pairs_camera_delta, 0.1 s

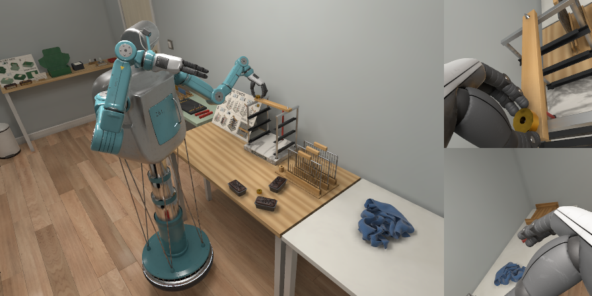R -97 -267 1062, 67 7 74, 68 33 -65, 96, tips 15 -12 123, 21 106 124, 4 106 125. L 223 -322 1914, 8 85 52, -91 -14 38, 32, tips 15 -24 124, 24 -70 125, 6 -71 125. Base. Camera 1871, -8 -85 -52

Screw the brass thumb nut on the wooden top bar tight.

R: position x=+0 y=+0 z=+0 | L: position x=+1 y=+0 z=+0 rotation rx=-0.3 ry=-3.8 rz=-2.4 grip=-14 thumb thumb_x=+1 thumb_y=-13 thumb_z=-3 index index_x=-1 index_y=+7 index_z=-1 middle middle_x=+0 middle_y=+7 middle_z=-2 | base forward=+0 left=+0 turn_left=+0.0
